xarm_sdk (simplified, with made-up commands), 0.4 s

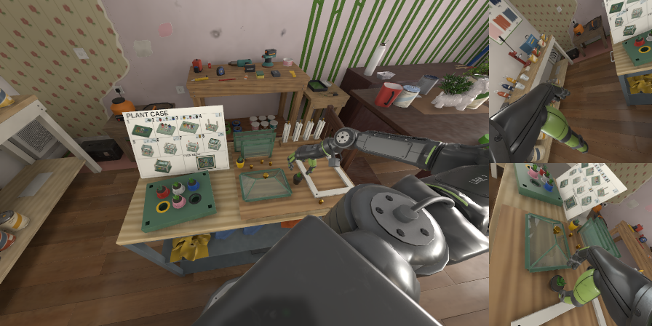R 283 -511 97, 0 0 -100, 92 39 0, 52, tips 15 13 124, 24 80 125, 7 80 125, -10 40 66, -21 39 60. L 277 424 345, 0 0 -100, -100 0 0, 96, tips 15 12 123, 21 -106 124, 4 -106 125, -13 -107 122, -28 -104 102. Base. Head -39 48. Camera 80 -50 626, 53 -42 -74, -63 -78 0
right.set_servo_cartesian([282.6, -511.0, 96.9, -179.9, 0.1, 113.2])
right.set_gripper_position(458)
right.move_thumb(14.6, 13.2, 124.4)
right.move_index(23.6, 79.7, 125.0)
right.move_middle(6.7, 80.2, 124.9)
right.move_ring(-9.7, 40.1, 66.2)
right.move_little(-21.0, 39.4, 59.6)
left.set_servo_cartesian([276.7, 424.2, 345.1, -180.0, 0.0, -90.0])
left.set_gripper_position(850)
left.move_thumb(15.0, 12.0, 123.1)
left.move_index(21.1, -105.6, 124.2)
left.move_middle(4.0, -106.2, 125.3)
left.move_ring(-12.6, -106.9, 121.5)
left.move_little(-28.2, -104.4, 102.2)
base.move(0.0, 0.0, 0.0)
head.move(-38.7, 47.6)

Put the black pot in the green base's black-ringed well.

right.set_servo_cartesian([274.1, -516.8, 95.1, -179.6, 0.3, 112.4])
right.move_thumb(14.6, 13.0, 124.4)
right.move_index(23.6, 79.9, 125.0)
right.move_middle(6.7, 80.3, 124.9)
right.move_ring(-9.8, 40.1, 66.0)
right.move_little(-20.7, 39.4, 59.7)
left.set_servo_cartesian([276.5, 424.4, 345.2, -180.0, -0.1, -90.0])
